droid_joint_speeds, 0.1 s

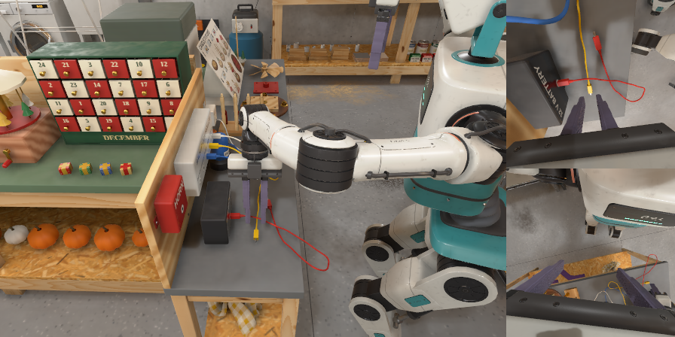R joints 151 33 -102 108 -35 97 -107, 282 -116 368, 0 0 -100, 0 100 0, 128. L joints 102 41 -113 92 -88 94 -20, 467 310 68, -13 32 -94, -93 -36 0, 28. Torso joints 296. Base. Camera 224 845 696, 33 -71 -62, -92 -40 -2

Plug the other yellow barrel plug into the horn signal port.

[0.00, -0.01, 0.00, -0.01, 0.00, 0.00, 0.00, 0.00, -0.10, -0.01, -0.03, -0.02, -0.07, -0.09, 0.02, 0.78, -0.001, 0.000, 0.000, 0.00]
